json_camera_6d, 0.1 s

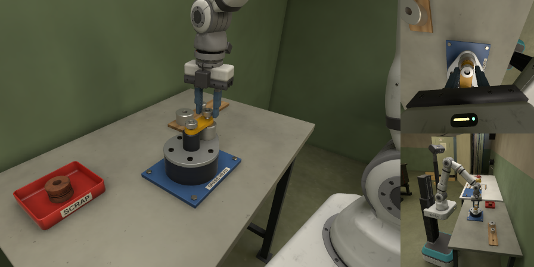R 19 -60 630, -2 85 52, 90 24 -37, 36. Base. Camera 432, 2 -86 -52
{"arm": {"position": [0.019, -0.060, 0.630], "rotation": [0.440, -0.462, 0.770, 0.898, 0.244, -0.366], "gripper": 0.036}, "base": [0.000, 0.000, 0.000]}

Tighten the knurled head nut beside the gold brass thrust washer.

{"arm": {"position": [0.019, -0.059, 0.630], "rotation": [-0.086, -0.526, 0.846, 0.996, -0.031, 0.082], "gripper": 0.036}, "base": [0.000, 0.000, 0.000]}
